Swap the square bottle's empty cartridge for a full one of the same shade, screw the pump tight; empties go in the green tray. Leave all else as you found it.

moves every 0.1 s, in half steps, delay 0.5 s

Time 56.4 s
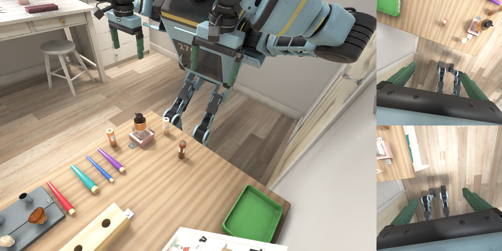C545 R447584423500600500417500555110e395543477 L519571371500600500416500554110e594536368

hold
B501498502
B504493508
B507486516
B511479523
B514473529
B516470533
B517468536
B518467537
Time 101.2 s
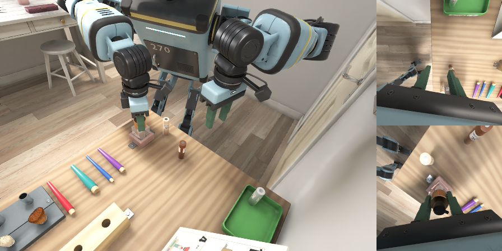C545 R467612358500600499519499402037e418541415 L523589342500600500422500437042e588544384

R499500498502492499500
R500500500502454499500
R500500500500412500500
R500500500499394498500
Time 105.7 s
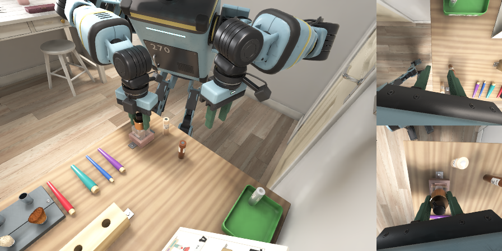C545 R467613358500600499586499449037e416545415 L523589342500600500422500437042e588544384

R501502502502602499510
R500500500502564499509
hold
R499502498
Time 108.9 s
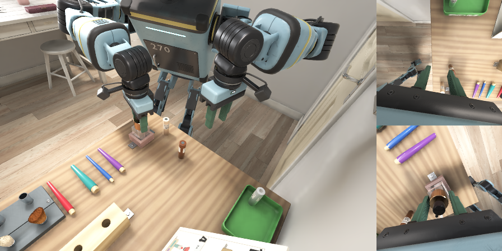C545 R467613358500600500444500583046e414554413 L523589342500600500422500437042e588544384

hold
hold
R500500500500542500500
R500502500500584500500
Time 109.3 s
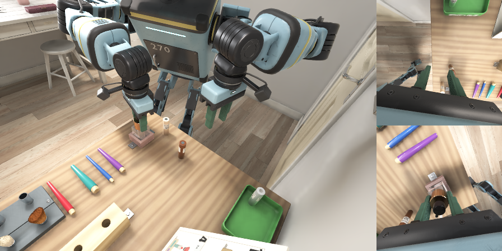C545 R467613358500600500444500583037e414554413 L523589342500600500422500437042e588544384

R500502500500600500500
R500502500500602500500
R500502500500602500500e506486500
R500502500502600499500
R500502500502600499500
R500502500501600502500
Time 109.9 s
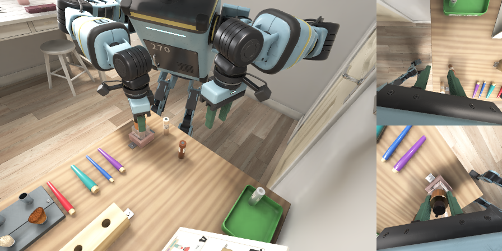C545 R467613358500600500471500596037e413554413 L523589342500600500422500437042e588544384

R501502502501600502500
R501502502500600500500
R501502502502600499500
R501502502502600499500e509484501
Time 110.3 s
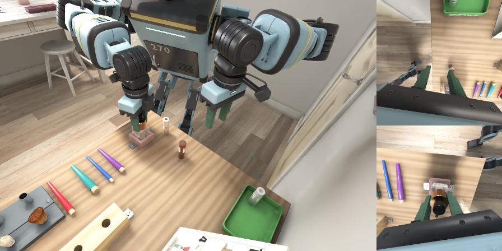C545 R467613358500600500545500589037e414551413 L523590343500600500422500437042e588544384

R501502502503600501500
R501502502502602499500
R501502502502600499500
R501502502502600499500
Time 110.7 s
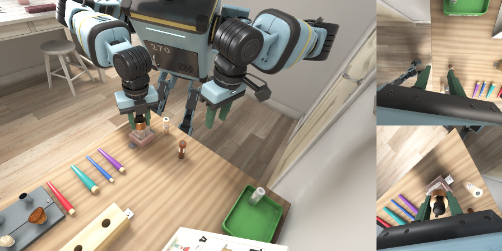C545 R467613358500600499594500535037e415549414 L523589342500600500422500437042e588544384

R501502502502602499500
R501502502502600499500
R503502501502590499500
R503502501502578499500e514484503
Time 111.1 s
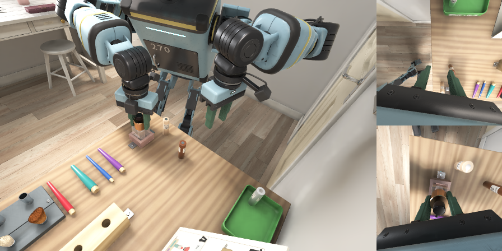C545 R467614358500600499592500461037e416546414 L523589342500600500422500437042e588544384

R503502501502564499500
R501502502502550499500
R501502502502528499500
R501502502502510499500
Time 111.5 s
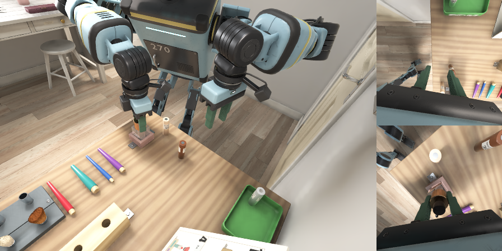C545 R467614358500600499541499409037e418543415 L523589342500600500422500437042e588544384

hold
hold
R500500500500500500500
hold
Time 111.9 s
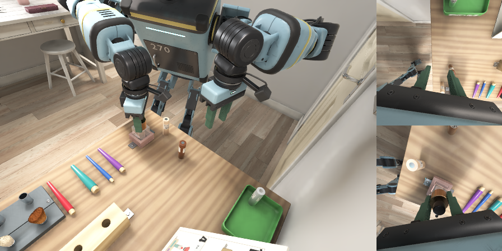C545 R467614358499600499494499400037e420540416 L523589342500600500422500437042e588544384

hold
hold
R500500500500500500523
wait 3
R500492500500502500500
R501476502500506500500
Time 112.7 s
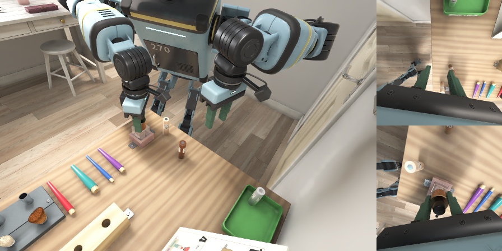C545 R467614358500600499492499400037e420540416 L523589342500600500422500437042e588544384

R501454502
R500436500
R492424503
R476424515
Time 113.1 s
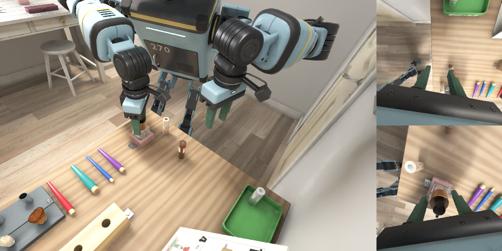C545 R467614358500600499492499400060e420540416 L523589342500600500422500437042e588544384

R457432528
R442450540
R432464548
R428474549
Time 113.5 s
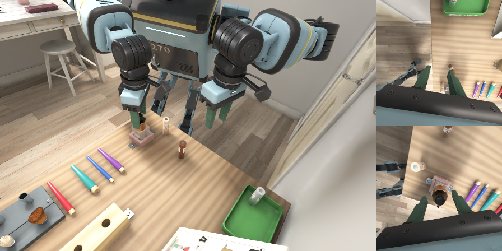C545 R467605358500600499490499401060e420536417 L523589342500600500422500437042e588544384

R435480544e427492534
R450484533e443502525
R467490520
hold
